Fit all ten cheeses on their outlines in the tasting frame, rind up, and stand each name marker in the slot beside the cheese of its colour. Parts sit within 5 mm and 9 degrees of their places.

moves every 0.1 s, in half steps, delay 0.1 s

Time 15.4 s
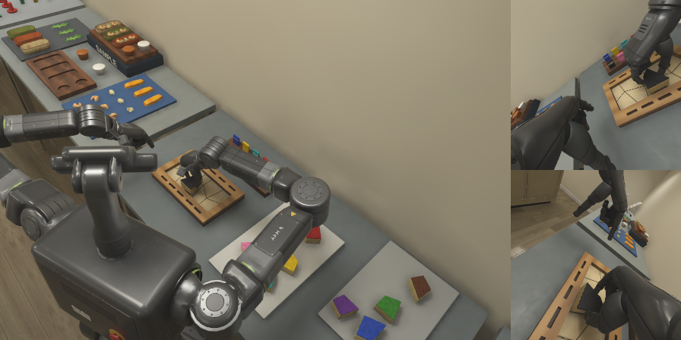C547 R468733452499600500433499574021t515522624i515571625m506546563r490543556l478542551e549677389 L424720466500600500439500421072t515512623i515394624m506457574r490460566l479461560e333672423

R499514496
R499512496
R500508498
R500504498
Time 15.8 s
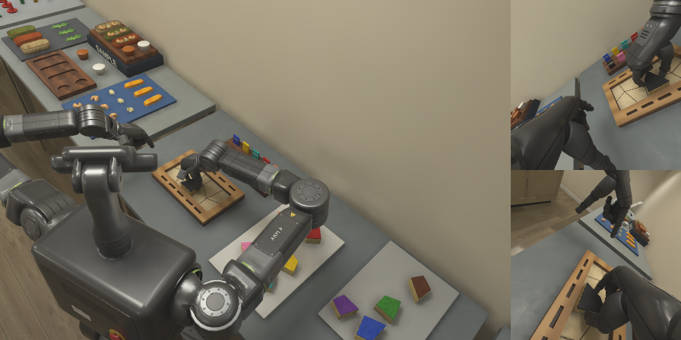C547 R468736452499600500433499574021t515522624i515571625m506546563r490543556l478542551e549679389 L424720466500600500439500421072t515512623i515394624m506457574r490460566l479461560e333672423

hold
R501498496
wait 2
Rt500505499i501495499
R500496498t499500500i500499500
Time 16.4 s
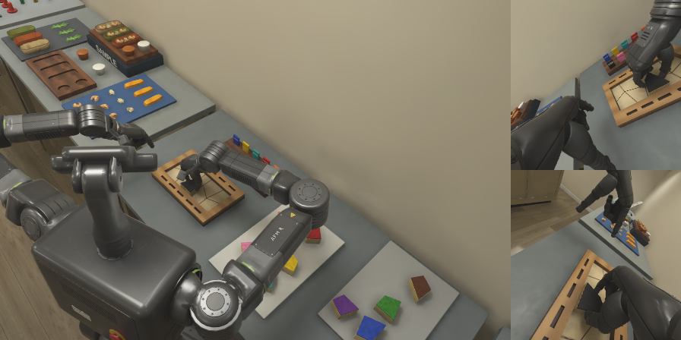C547 R468736452499600500433499574021t515522624i515571625m506546563r490543556l478542551e549679389 L424720466500600500439500421072t515512623i515394624m506457574r490460566l479461560e333672423

Rt500499500i500501500
R500492498t500499500i500502500
R500480498t500498500i500502500
R505466497t500497500i500503500
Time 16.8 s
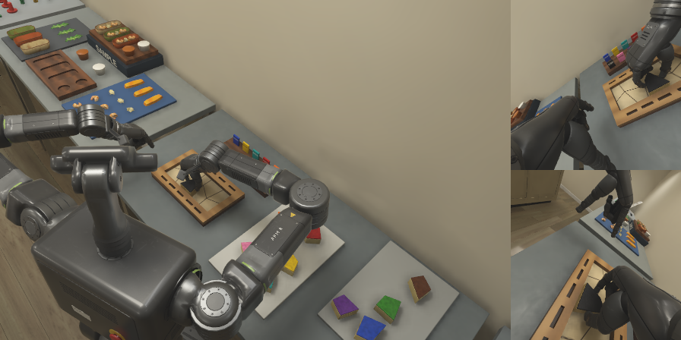C547 R468736452499600500433499574024t515520624i515573625m506546563r490543556l478542551e549679389 L424720466500600500439500421072t515512623i515394624m506457574r490460566l479461560e333672423

R516458488t500492500i500508500m500499504r500500503l501498502
R532458476t500487500i500513500m500498507r500499504l500499503e528474474
R559472456500498500500t500488500i500512500m500498507r500498507l501498505e551484453
R588486438i500507500m500500506l500499503e573496427
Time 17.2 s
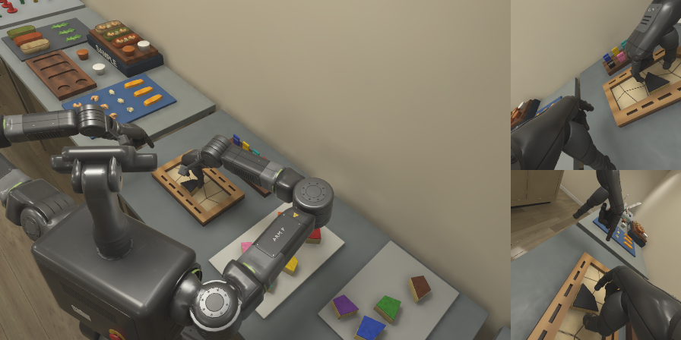C547 R470729450499600500433499574036t515513624i515582625m506544567r490542558l478541553e551675387 L424720466500600500439500421072t515512623i515394624m506457574r490460566l479461560e333672423

R610496423500496500500m500500505r500500503e586506403
R619498416r500500502l500500502e587508385
R619500414498496500500r500500502e578512378
R619500414498496500500r500500502e567518372
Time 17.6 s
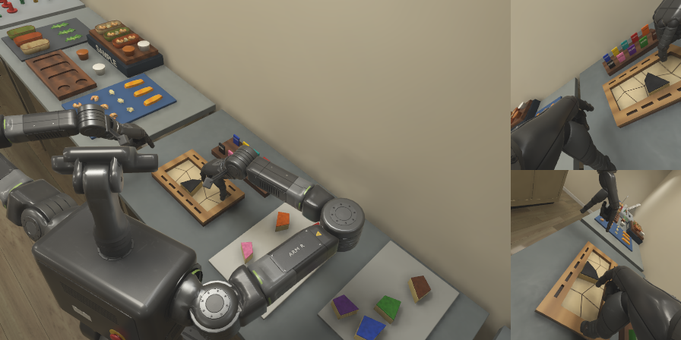C547 R489728437499600501431498573046t515505624i515588625m506543574r490541564l478540556e567675369 L424720466500600500439500421072t515512623i515394624m506457574r490460566l479461560e333672423

R619500416498496500500r500500502l501500502e555518366
R621500414498496500500
R623498414
R623500412498496500500l500499501
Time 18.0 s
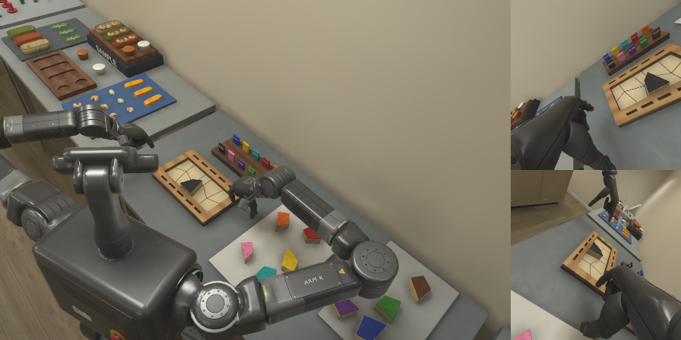C547 R512727421499600501430499571046t515505624i515588625m506543574r490541566l479540559e578679343 L424720466500600500439500421072t515512623i515394624m506457574r490460566l479461560e333673423

R621500416
R621500416498496500500
R623500416498496498500
R623498416
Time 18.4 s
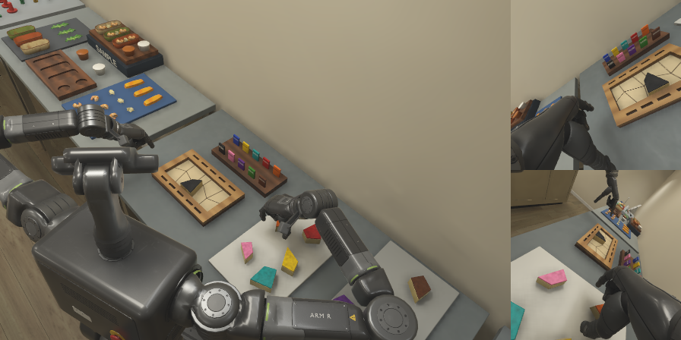C547 R535728404499600501428499570046t515505624i515588625m506543574r490541566l478539560e580683316 L424720466500600500439500421072t515512623i515394624m506457574r490460566l479461560e333673423

R625498417498496500500 L500498500
R623500416498496500500
R623500416498496500500
R623500416498496498500
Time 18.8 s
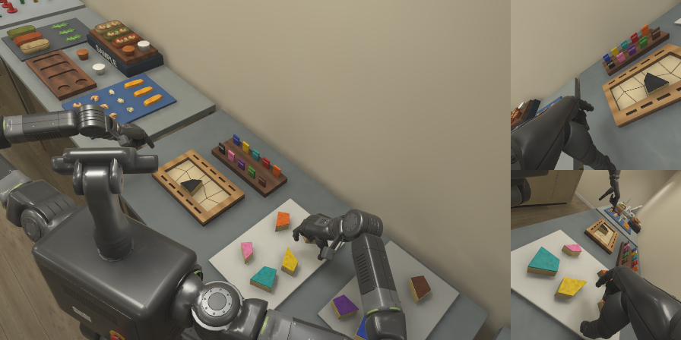C547 R559727388499600501427499568046t515505624i515588625m506543574r490541566l478539560e576685298 L424719465500600500439500421072t515512623i515394624m506457574r490460566l479461560e333673423

R621498418
R621500416498496500500
R621500418500496500500
R618500422
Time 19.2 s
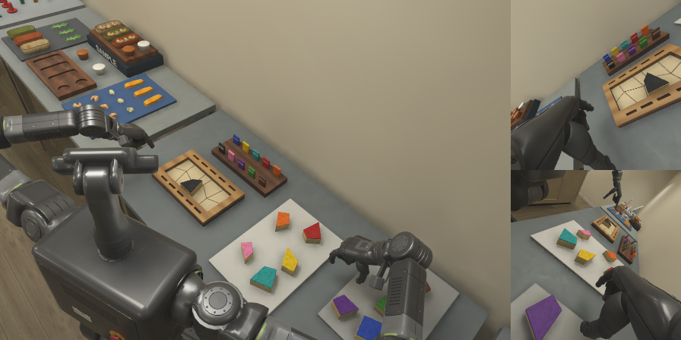C547 R582727371500600500425499566046t515505624i515588625m506543574r490541566l478539560e572685289 L424719465500600500439500421072t515512623i515394624m506457574r490460566l479461560e333673423

R609500427498498498500
R592498438
R560498460498496498500
R535500481
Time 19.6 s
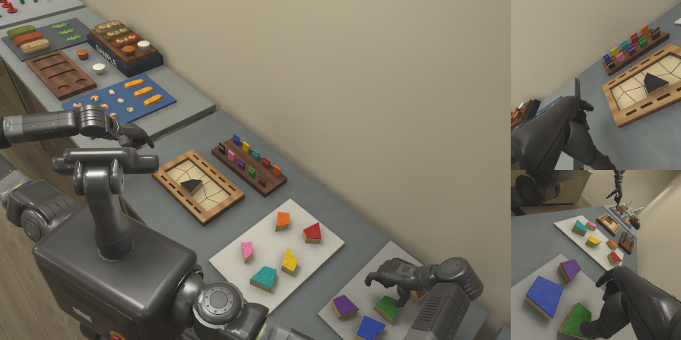C547 R603728357499600501424499565046t515505624i515588625m506543574r490541566l478539560e572685289 L424719465500600500439500421072t515512623i515394624m506457574r490460566l479461560e333673423

R513500494
hold
hold
hold
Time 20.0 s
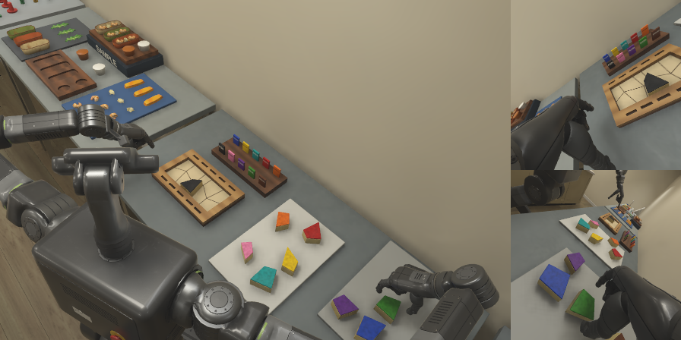C547 R608728354500600501423500564046t515505624i515588625m506543574r490541566l478539560e573685291 L424719465500600500439500421072t515512623i515394624m506457574r490460566l479461560e333673423

R500498502
hold
R500506502t500505500i500495500
R497522504
R497534504498502500500t500501500i500499500
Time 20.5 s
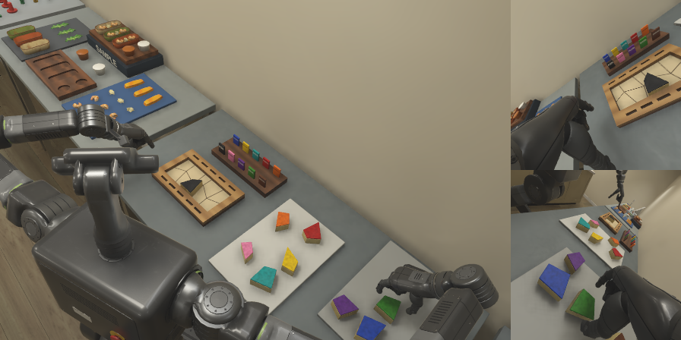C547 R608729354500600501423500564043t515507624i515586625m506543574r490541566l478539560e573685291 L424719465500600500439500421072t515512623i515394624m506457574r490460566l479461560e333673423

R498536502t500505500i500495500m500500499r500500499l501500499
R500530502t500502500i500499500m500500501
R500522500t500503500i500497500m500500501
R500514500t500499500i500501500
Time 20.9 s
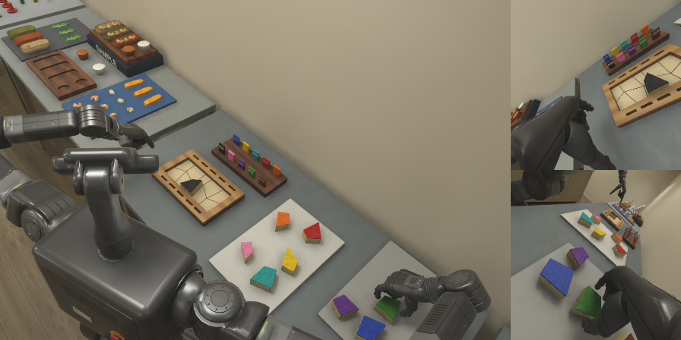C547 R608735354500600500424500565037t515511624i515582625m506543574r490540566l479539559e573686290 L424719465500600500439500421072t515512623i515394624m506457574r490460566l479461560e333673423

Rt500499500
Rl500500501
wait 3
R498498502
R497498506
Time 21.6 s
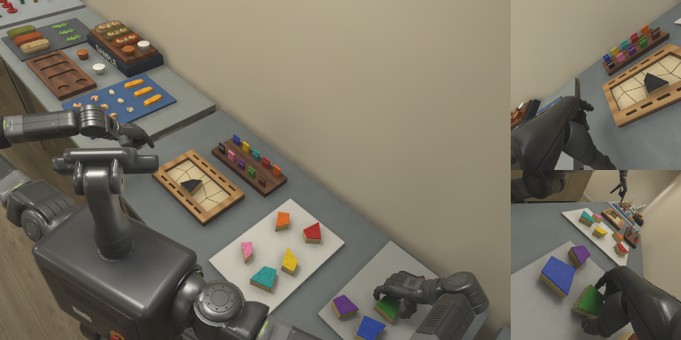C547 R608737354500600500424500565038t515510624i515583625m506543575r490540566l479539560e573686290 L424719465500600500439500421072t515512623i515394624m506457574r490460566l479461560e333673423

hold
hold
R498500502
hold
hold
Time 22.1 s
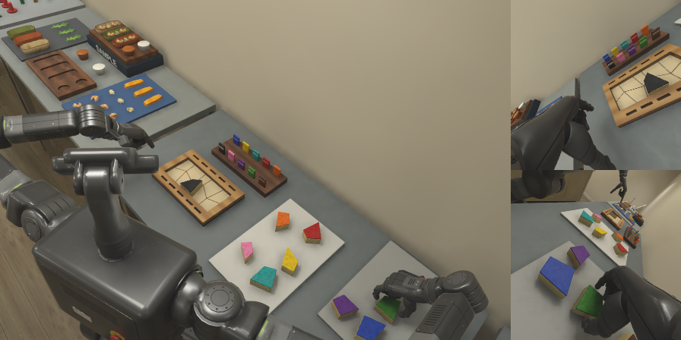C547 R608737354500600500424500565038t515510624i515583625m506543575r490540566l479539560e573686291 L424719465500600500439500421072t515512623i515394624m506457574r490460566l479461560e333673423

Rt500505500i500495500 L491482505
R500500500 L478462513
Rt500505500i500495500 L447432529
Rt500504500i500495500 L417418543
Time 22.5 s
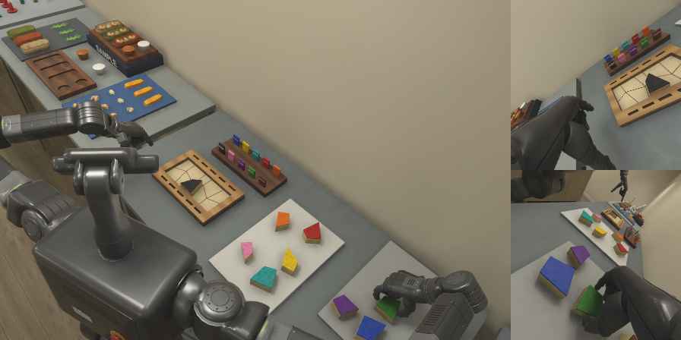C547 R608737354500600500424500565033t515513624i515579625m506543575r490540566l479539560e573686291 L422716466500600500439500421072t515512623i515394624m506457574r490460566l479461560e332674422

R498498502t500504500i500495500 L389432557
Rt500499500i500499500 L374460565
Rt501504499i501496499m500500499l500500499 L376486565
Rt501509499i501492499m500500497r500500497l500500497 L391496555
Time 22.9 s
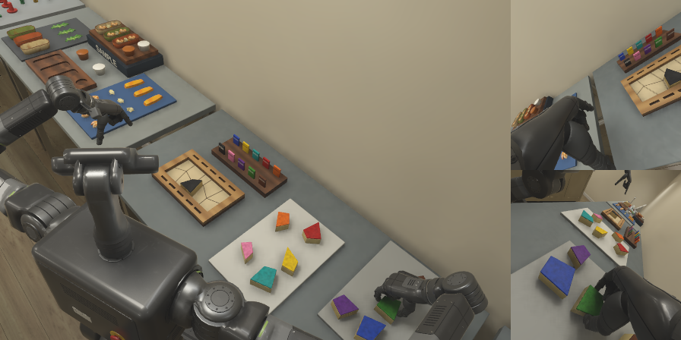C547 R607737354500600500424500565030t515515624i515576626m506543575r490540566l479539560e573686291 L403704476501600500439500421072t515512623i515394624m506457574r490460566l479461560e329688418

Rt501511499i501491499l501500497 L426500538
R500496502t501511499i501490499m500500497r500500497l501501497 L456500524
R500484500i501489499m500500497r500500497l501501497 L482500510
R498468502m500500497
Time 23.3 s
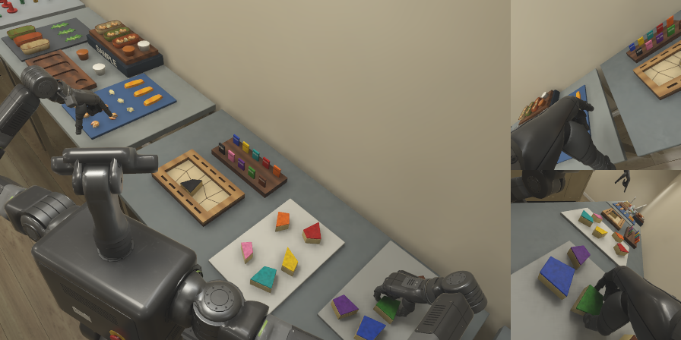C547 R607737354500600500424500565028t515517624i515576625m506543572r490540563l479539557e573686291 L388703484501600500439500421072t515512623i515394624m506457574r490460566l479461560e329696417

R489448509m500500497r500500497l500500498 L500500502
R475438521m500500497r500501497l500500498
R448450539
R421474558500498502500m500500497r500501498l500501498
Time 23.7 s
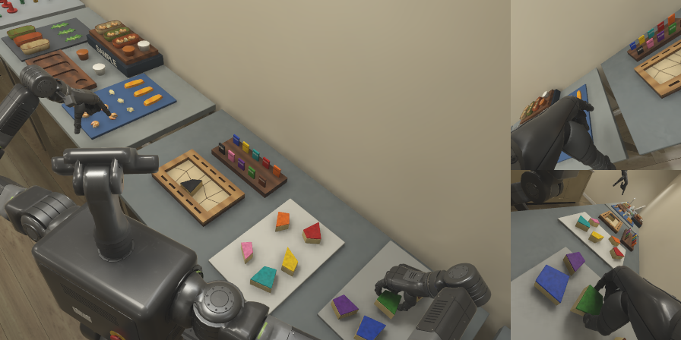C547 R605729356500600500424500565028t515517624i516575626m506544568r490541559l479540554e573685290 L387703485500600500439500421072t515512623i515394624m506457574r490460566l479461560e329696416

R399492575
R387498583m500500497r500501498
R383500586
R383500584m500501498r499501499l500501499
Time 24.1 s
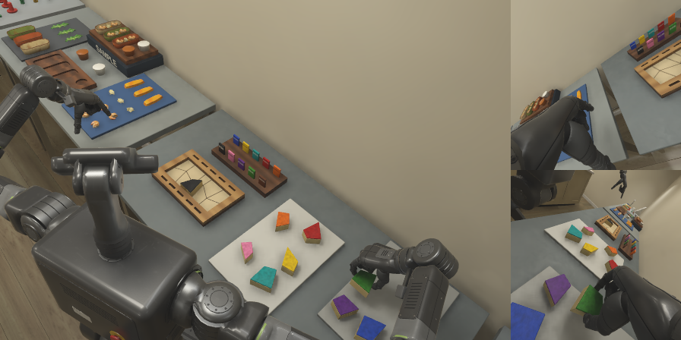C547 R588726369500600499423500564028t515517624i516575626m506544564r490542557l478541552e573685290 L387703485500600500439500421072t515512623i515394624m506457574r490460566l479461560e329696417

R385498585502498500500
R383498584
R385500585e523500566
R385500585
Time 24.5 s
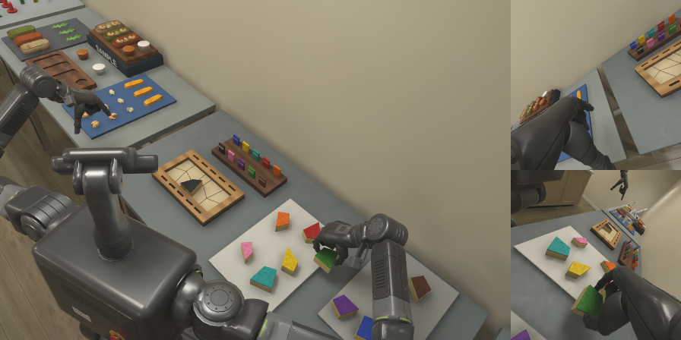C547 R565726385500600499423501563028t515517624i516575626m506545562r490542556l478542551e576686298 L387703485500600500439500421072t515512623i515394624m506457574r490460566l479461560e329696417

R385498585
R383498584
R383498584
R385498585e503496620
